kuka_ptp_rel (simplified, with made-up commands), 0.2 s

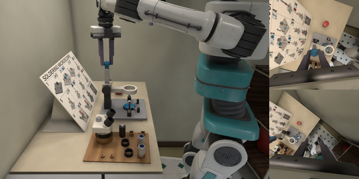R joints 142 51 -114 103 -55 101 91, 389 -260 435, 0 0 -100, -67 -74 0, 53. L joints 104 9 -100 63 -75 89 8, 551 44 270, 1 0 -100, -71 -71 -1, 34. Torso joints 396. Base. Camera 164 805 535, 27 -86 -43, -95 -32 3

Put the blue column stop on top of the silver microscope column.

L: PTP_REL {A1 -0.89, A2 0.31, A3 1.62, A4 0.14, A5 -1.44, A6 0.70, A7 -22.99}
L: GRIP(0.0)
